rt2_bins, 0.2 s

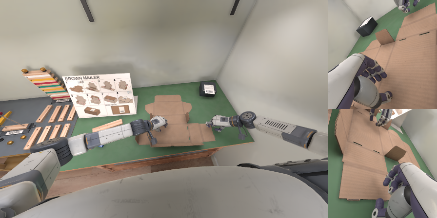R 396 -382 22, 7 12 -99, 52 84 14, 17, tips 17 24 106, 17 69 108, 6 43 74, -10 40 66, -21 39 60. L 441 -50 35, 11 -18 -98, -50 84 -21, 30, tips 15 -24 125, 21 -69 125, 4 -70 126, -12 -70 122, -28 -72 109. Base. Head -9 54. Camera 122 -11 704, 58 -9 -81, -15 -99 0

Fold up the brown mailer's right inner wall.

0 127 127 124 128 128 128 208 128 128 128 128 128 128 128 128 128 128 128 128 128 128 128 127 127 126 128 128 130 174 128 128 128 128 128 128 128 128 128 128 128 128 128 128 128 128 128 128 128 128
